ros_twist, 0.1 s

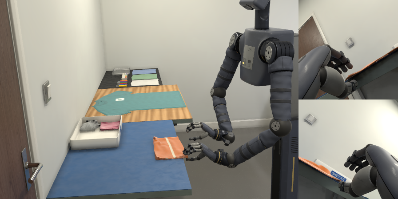R 416 -83 24, 94 -12 -31, 31 -4 95, 34, tips 15 23 125, 21 71 126, 4 71 126, -13 72 122, -27 74 109. L 493 140 6, 94 -12 -31, -31 4 -95, 27, tips 15 -26 124, 21 -68 125, 4 -67 125, -13 -67 122, -28 -69 109. Base. Camera 888 1752 748, -13 -96 -26, -99 15 -6

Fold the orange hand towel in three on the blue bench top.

right_twist: {linear: {x: 0.000, y: 0.000, z: 0.000}, angular: {x: 0.00, y: 0.00, z: 0.00}}
right_gripper: {position: 0.034}
right_thumb: {thumb_x: 0.000, thumb_y: 0.000, thumb_z: 0.000}
right_index: {index_x: 0.000, index_y: 0.000, index_z: 0.000}
right_middle: {middle_x: 0.000, middle_y: 0.000, middle_z: 0.000}
right_ring: {ring_x: 0.000, ring_y: 0.000, ring_z: 0.000}
right_little: {little_x: 0.000, little_y: 0.000, little_z: 0.000}
left_twist: {linear: {x: 0.000, y: 0.000, z: 0.000}, angular: {x: 0.00, y: 0.00, z: 0.00}}
left_gripper: {position: 0.021}
left_thumb: {thumb_x: 0.000, thumb_y: 0.000, thumb_z: 0.000}
left_index: {index_x: 0.000, index_y: 0.013, index_z: 0.000}
left_middle: {middle_x: 0.000, middle_y: 0.017, middle_z: 0.000}
left_ring: {ring_x: 0.000, ring_y: 0.022, ring_z: 0.001}
left_little: {little_x: -0.001, little_y: 0.027, little_z: 0.000}
cmd_vel: {linear: {x: 0.000, y: 0.000}, angular: {z: 0.00}}
